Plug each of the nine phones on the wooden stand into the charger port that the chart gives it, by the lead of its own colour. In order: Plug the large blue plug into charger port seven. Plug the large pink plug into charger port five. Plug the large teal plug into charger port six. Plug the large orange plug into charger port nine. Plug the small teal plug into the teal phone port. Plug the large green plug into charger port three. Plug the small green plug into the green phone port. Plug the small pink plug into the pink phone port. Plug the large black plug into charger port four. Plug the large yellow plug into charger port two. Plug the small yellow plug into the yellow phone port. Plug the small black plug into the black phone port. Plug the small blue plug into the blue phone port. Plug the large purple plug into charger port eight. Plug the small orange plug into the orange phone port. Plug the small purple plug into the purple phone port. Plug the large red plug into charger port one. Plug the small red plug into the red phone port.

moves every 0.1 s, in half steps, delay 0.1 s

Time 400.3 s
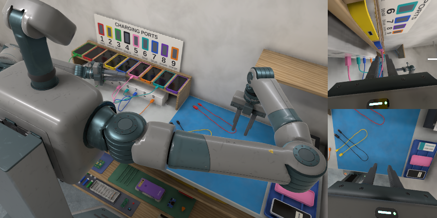C543 R590687424500600500589499454040e591624339 L458715544600505494505400500024e335664504

L462472461504500546500
L467474463504502546500e463394503
L471476466502502542500e481396508
L475478470503502539500
L476480472503500537500
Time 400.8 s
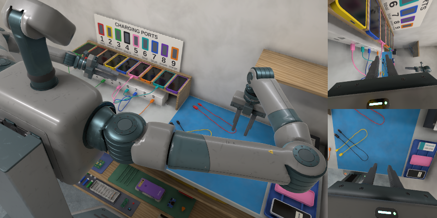C543 R590687424501600500589499454040e591624339 L449710536593536494536407498024e323641504

L480482474503502535503
L485486476502502535500
L491490482502502533500
L494496489502502526500
hold
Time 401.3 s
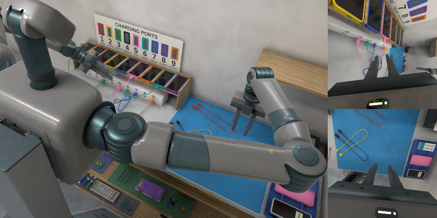C543 R590687424501600500589499454040e591624339 L446706531581559495558419496027e328617507

hold
hold
hold
hold
hold
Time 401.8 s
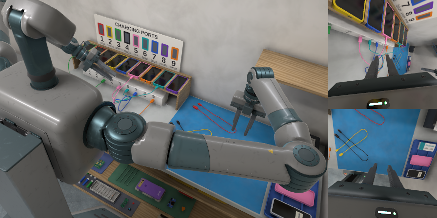C543 R590687424501600500589499454040e591624339 L445706531577564495564423495027e332610508

hold
hold
L500498500
L506494503502500499500
L521488509504498498500
L538480516508496498500e534490514
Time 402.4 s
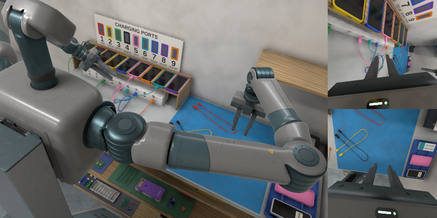C543 R590687424501600500589499454040e591624339 L446706531577564495564423495027e333609509

L558470524512496496500e548486518
L577462530515494494500e559484521
L595456534517492493500e567490524
L608452534520490494500e581486525
L621448532522490495500
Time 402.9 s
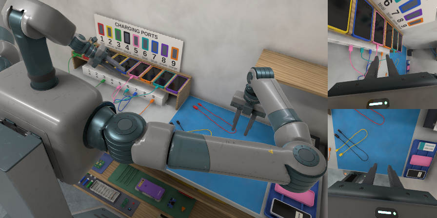C543 R590687424501600500589499454040e591624339 L459700536579562502562422490027e342606512

L628446525523488497500
L634448515521488500500e609492522
L639454502517486502500e620490518
L637464485513484507500e627496514
L630476468507480512500e633498509
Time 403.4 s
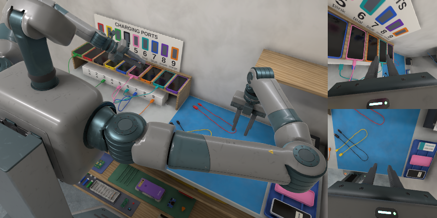C543 R590687424501600500589499454040e591624339 L487690542578559518562423484027e364603517

L613492452498476517500e628504503
L591508436486472521500e625508497
L566524420477468526500e620510491
L544534407472464528500e613512488
L522542391468464533500e609514483
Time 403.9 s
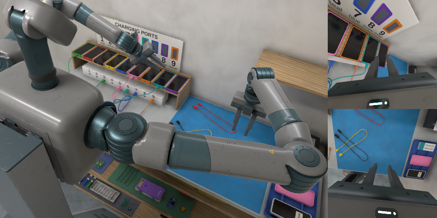C543 R590687424500600500589499454040e591624339 L511689532565570528573432499027e391603517

L505544380465466536500e601516481
L490540370464470539500e593514478
L478536364464474539500e585516478
L470528362469478539500e578516477
L464518367471482540500e574520477
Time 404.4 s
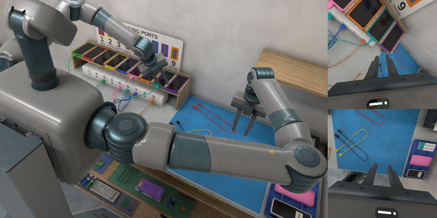C543 R590687424500600500589499454040e591624339 L513698506537591521584458533027e412605513

L462510376475486538500
L461504387477490534500
L462500402480492531500
L465496421483496524500e537516485
L472494442488498520500e527514488
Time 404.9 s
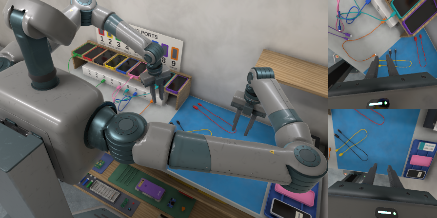C543 R590687424500600500589499454040e591624339 L506701480510599506587489547027e425607508

L480494461493498513500e519512492
L489496479
hold
hold
L497498499
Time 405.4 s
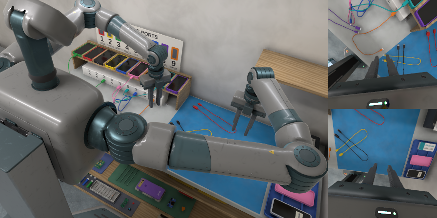C543 R590687424500600500589499454040e591624339 L502700472500600500587500549027e428609507

hold
hold
L515500508500502500513
L540504520
L574510533
L598518544
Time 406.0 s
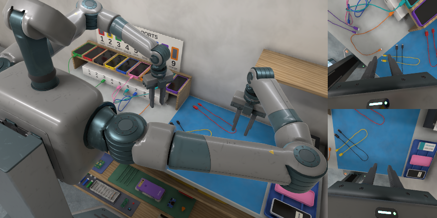C543 R590687424501600500589499454040e591624339 L507701474500600500587500549040e430610506

L604538547
L595560543
L566584531e557570463
L536598517501500497500e541572474
L513606507e528572481
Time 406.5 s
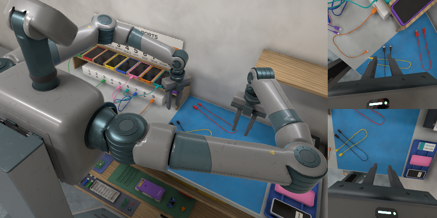C543 R591687424500600500589499454040e591624339 L526713482499600499587501549040e444621498

L502604504
L497590499
L497568499
L497540499
L497520499
